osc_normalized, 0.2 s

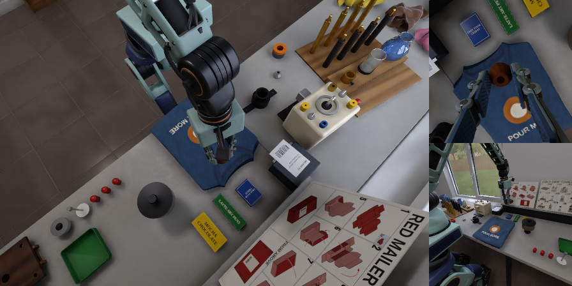R 526 -196 242, 13 -5 -99, -31 -95 1, 33. Base. Camera 651 -308 759, -29 22 -93, 68 73 -4

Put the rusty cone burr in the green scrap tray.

[-0.068, -0.280, -0.063, -0.007, -0.020, -0.107, 0.64, 0.000, 0.000, 0.000]
